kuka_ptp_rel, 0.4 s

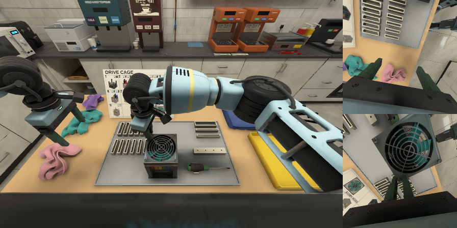R joints 100 -1 -89 87 -92 90 -167, 392 91 190, 0 0 -100, -97 26 0, 14. L joints 137 70 -121 122 -79 86 -42, 366 347 244, 0 1 -100, -100 1 0, 93. Torso joints 501. Base. Head 0 46. Camera 116 0 587, 69 0 -72, 0 -100 0

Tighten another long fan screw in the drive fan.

R: PTP_REL {A1 -0.09, A2 0.01, A3 0.08, A4 0.01, A5 -0.12, A6 0.07, A7 11.82}
R: GRIP(0.5)
